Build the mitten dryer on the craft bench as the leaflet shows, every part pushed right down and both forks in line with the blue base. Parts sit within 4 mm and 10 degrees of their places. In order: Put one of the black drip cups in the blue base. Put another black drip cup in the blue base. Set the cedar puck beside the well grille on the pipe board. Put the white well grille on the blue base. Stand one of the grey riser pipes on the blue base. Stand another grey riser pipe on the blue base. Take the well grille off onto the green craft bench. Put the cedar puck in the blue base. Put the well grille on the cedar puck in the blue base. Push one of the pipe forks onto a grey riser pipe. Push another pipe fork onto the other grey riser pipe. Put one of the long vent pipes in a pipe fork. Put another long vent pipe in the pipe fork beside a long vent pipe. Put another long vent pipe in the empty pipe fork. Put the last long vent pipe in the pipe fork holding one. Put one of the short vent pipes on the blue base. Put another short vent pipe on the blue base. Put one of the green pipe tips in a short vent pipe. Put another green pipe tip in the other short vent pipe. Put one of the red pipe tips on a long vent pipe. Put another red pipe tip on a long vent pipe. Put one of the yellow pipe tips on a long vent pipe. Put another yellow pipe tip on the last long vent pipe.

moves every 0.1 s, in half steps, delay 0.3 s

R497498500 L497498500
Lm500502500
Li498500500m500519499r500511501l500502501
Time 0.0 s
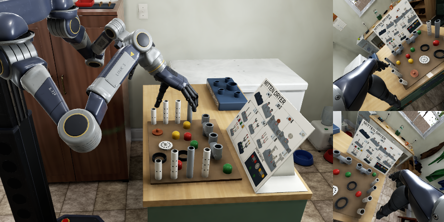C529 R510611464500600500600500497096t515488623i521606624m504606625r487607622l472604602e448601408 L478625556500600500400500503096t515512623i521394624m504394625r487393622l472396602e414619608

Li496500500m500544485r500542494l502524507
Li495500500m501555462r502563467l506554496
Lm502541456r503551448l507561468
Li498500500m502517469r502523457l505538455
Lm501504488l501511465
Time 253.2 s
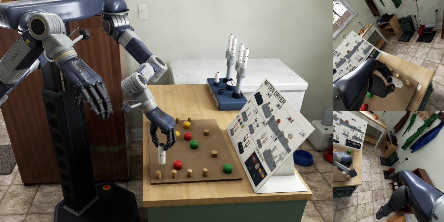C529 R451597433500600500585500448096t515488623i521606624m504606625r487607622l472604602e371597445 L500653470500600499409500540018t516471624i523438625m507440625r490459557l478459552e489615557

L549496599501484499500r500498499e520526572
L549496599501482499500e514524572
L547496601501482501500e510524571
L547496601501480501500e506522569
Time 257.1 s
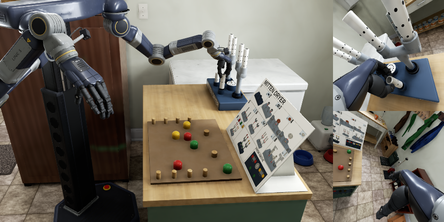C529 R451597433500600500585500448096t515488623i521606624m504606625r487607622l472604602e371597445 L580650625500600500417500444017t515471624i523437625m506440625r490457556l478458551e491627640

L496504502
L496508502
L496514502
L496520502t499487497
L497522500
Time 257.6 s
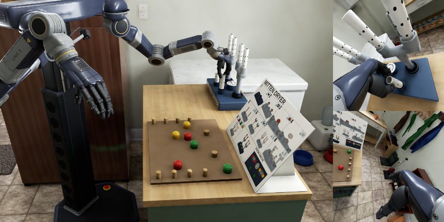C529 R451597433500600500585500448096t515488623i521606624m504606625r487607622l472604602e371597445 L580651625500600500417500444017t515471624i523437625m506440625r490457556l478458551e490628640

L497520500500500497500
L497520500
L496518502500500497500
L496510502
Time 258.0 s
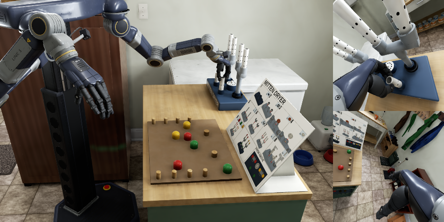C529 R451597433500600500585500448096t515488623i521606624m504606625r487607622l472604602e371597445 L580655625500600500417500444017t514471624i523438625m506440625r490457556l478458551e489629639

L497502500
hold
hold
Lt501493498i500503499m500504498
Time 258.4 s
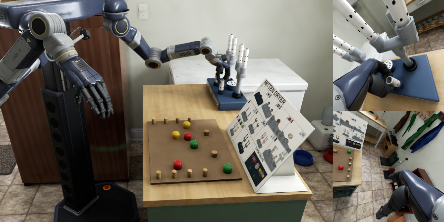C529 R451597433500600500585500448096t515488623i521606624m504606625r487607622l472604602e371597445 L579658625502600500417502444017t514471624i523438625m506440625r490457556l478458551e486631639

Lt501500500i500501500m500501500
Lt500502500i500498500m500499500
L499498501t500502500i500497500m500497500
Lt500503500i500496500m500496500
Lt500507500i500492500m500489500r500501502l500501501
Lt500506500i500493500m500490500r500504504l500501504
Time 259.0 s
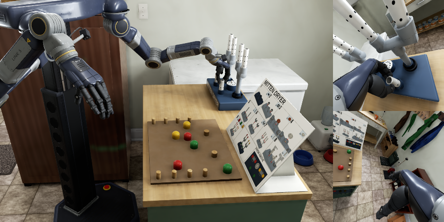C529 R451597433500600500585500448096t515488623i521606624m504606625r487607622l472604602e371597445 L579658625502600500417502444021t514473624i524437625m506439625r490457556l478458551e487631639

Li500495500r500501505l500501503
L497490500t501503500i500495500m500495500r500501503l501501505
L497468500t501505500i500494500m500494500r500499504
L491452486500502500500l500500503e516482507
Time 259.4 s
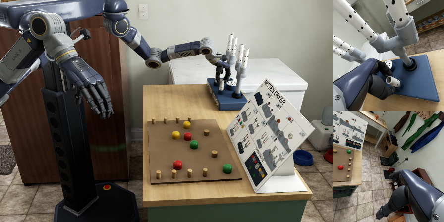C529 R451597433500600500585500448096t515488623i521606624m504606625r487607622l472604602e371597445 L579658625502600500417501444036t514479624i524429625m506428625r490459559l478460553e487631639

L478454454500506500500r500500503l500500502e516488498
L469470426500508500500r500500502e511500486
L463498409500512500500e504512476
L460514403500514500500r500501501l501500501e498518473
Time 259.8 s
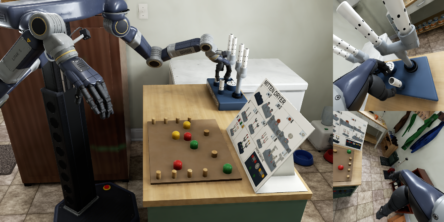C529 R451597433500600500585500448096t515488623i521606624m504606625r487607622l472604602e371597445 L578651622502600500417502444047t515484624i524423625m506422625r490459563l478460558e489629639

L460520403499516501500r500501501e498518470
L458520405499518501500e499516469
L458522405501518501500r500500501l500501500e501514470
L458522405500520500500e505512469
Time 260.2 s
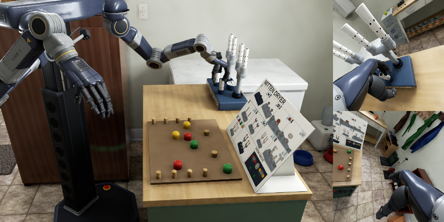C529 R451597433500600500585500448096t515488623i521606624m504606625r487607622l472604602e371597445 L570651602502600500412502453048t515484624i524422625m506422625r490459565l479460559e489632634

L461520405499520501500e505510469
L461520405499522501500e508506466
L458520405500522500500e508504466
L458520405500522500500e511504463
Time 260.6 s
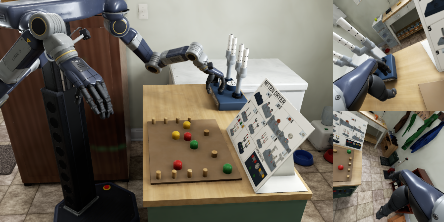C529 R451597433500600500585500448096t515488623i521606624m504606625r487607622l472604602e371597445 L561656581502600500406502466048t515484624i524422625m506422625r490460566l479461559e489635627

L461520405499522501500e513500460
L461520405499520501500e516498457
L460520406500520500500e516496454
L460520406500518500500e516494452
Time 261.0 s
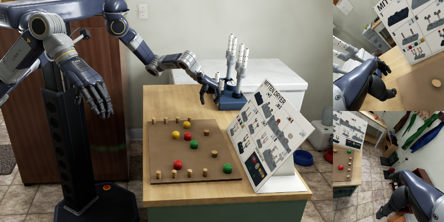C529 R451597433500600500585500448096t515488623i521606624m504606625r487607622l472604602e371597445 L552660559501600500402501482048t515484624i524422625m506422625r490460566l479461559e491636619

L461520405500518500500e516492446
L460520406499518501500e513490443
L460520409499514501500e511488442
L466516417499512499500e510488443
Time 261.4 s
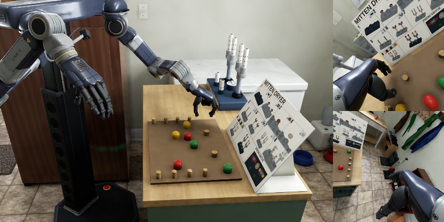C529 R451597433500600500585500448096t515488623i521606624m504606625r487607622l472604602e371597445 L544665538501600500400501496048t515484624i524422625m506422625r490460566l479461559e494635608

L473512436499510499500e506490453
L479510455499506501500
L485506472
L491502483500502500500
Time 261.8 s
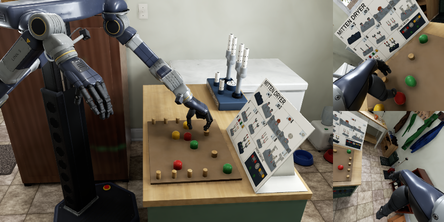C529 R451597433500600500585500448096t515488623i521606624m504606625r487607622l472604602e371597445 L536669518501600500400501507048t515484624i524422625m506422625r490460566l479461559e496633596

L496500490
L496500496
L497500500
hold
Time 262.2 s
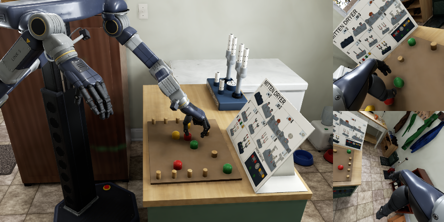C529 R451597433500600500585500448096t515488623i521606624m504606625r487607622l472604602e371597445 L533670512500600500400500509048t515484624i524422625m506422625r490460566l479461559e496632593

hold
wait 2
L500500506
hold
L502498504
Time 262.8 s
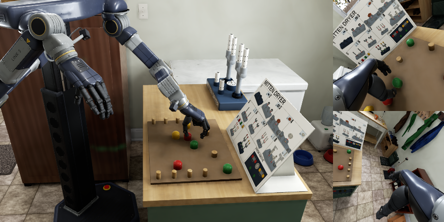C529 R451597433500600500585500448096t515488623i521606624m504606625r487607622l472604602e370597445 L533671511500600500400500509048t515484624i524422625m506422625r490460566l479461559e496632592

L500498503
hold
Lt500498500i500501500m500502500
L499512501t500496500m500501500
L500530500t500498500
L499538499t500496500i500502500m500501500
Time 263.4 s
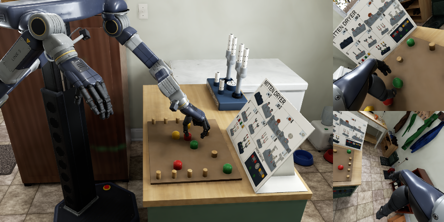C529 R451597433500600500585500448096t515488623i521606624m504606625r487607622l472604602e370597445 L533671512500600500400500509048t515484624i524422625m506422625r490460566l479461559e496632592

L499538499t500501500i500501500
L499532501
L499524501
L500512503
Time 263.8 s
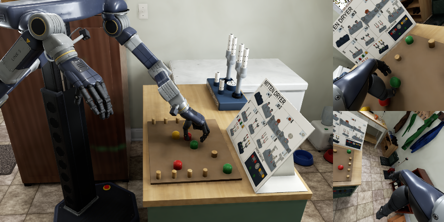C529 R451597433500600500585500448096t515488623i521606624m504606625r487607622l472604602e371597445 L533677511500600501400500510042t515481624i524424625m506423625r490460566l479461559e494633592

hold
hold
hold
L499500501t500495500i500504500m500504500
